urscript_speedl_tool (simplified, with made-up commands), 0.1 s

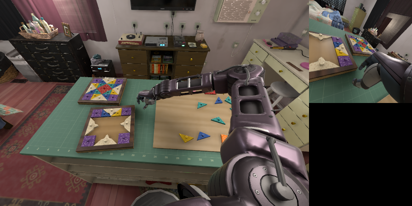R -69 492 434, -26 96 -7, -71 -14 69, 17, tips 13 19 104, 13 60 105, 5 37 62, -8 33 55, -18 33 50. Base. Head -28 48. Camera 1422, 0 74 67, 100 0 0

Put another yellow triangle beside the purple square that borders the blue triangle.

speedl(in_tool([-0.165, -0.166, -0.068, -0.31, -0.03, 0.65]), a=5)
rq_move(200)
set_thumb([0.000, 0.000, 0.000])
set_index([0.000, 0.000, 0.000])
set_middle([0.000, 0.000, 0.000])
set_ring([0.000, 0.000, 0.000])
set_little([0.000, 0.000, 0.000])
set_base([0.000, 0.000, 0.00])
set_head([0.00, 0.00])
